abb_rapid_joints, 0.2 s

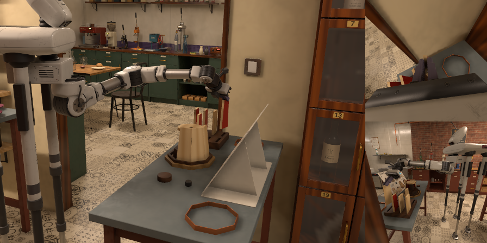R joints -51 102 88 78 129 81 -76, 943 241 228, 54 57 -62, 72 -69 -1, 9. Torso joints 594. Base. Camera 562 -1429 587, 10 96 -27, 100 -9 3
MoveAbsJ [-50.9,102.1,87.9,78.1,128.7,80.7,-75.9], vmax, fine, tool0;
g_MoveTo 8.7;
Set_torso [594.0];
Set_base [0.0,0.0,0.0];

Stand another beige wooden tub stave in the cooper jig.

MoveAbsJ [-54.7,102.2,85.7,82.5,126.4,75.5,-68.7], vmax, fine, tool0;
g_MoveTo 0.0;
Set_base [0.1,0.1,0.0];
